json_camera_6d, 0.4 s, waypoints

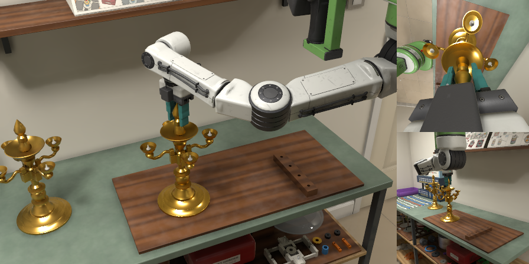R -60 -40 1371, 4 84 54, -70 -36 61, 41. Base. Camera 1035, -4 -84 -54
{"arm": {"position": [-0.060, -0.040, 1.371], "rotation": [-0.714, 0.400, -0.575, -0.699, -0.364, 0.615], "gripper": 0.041}, "base": [0.000, 0.000, 0.000]}

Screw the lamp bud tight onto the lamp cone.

{"arm": {"position": [-0.060, -0.040, 1.371], "rotation": [0.072, 0.538, -0.840, -0.997, 0.069, -0.042], "gripper": 0.041}, "base": [0.000, 0.000, 0.000]}
